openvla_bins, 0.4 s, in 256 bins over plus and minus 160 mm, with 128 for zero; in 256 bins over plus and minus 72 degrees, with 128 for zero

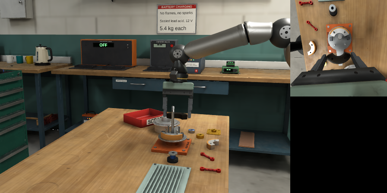R 120 67 1137, -4 100 4, -98 -5 21, 80. Camera 406, 0 -98 -21

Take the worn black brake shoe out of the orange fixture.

158 122 194 128 104 122 163
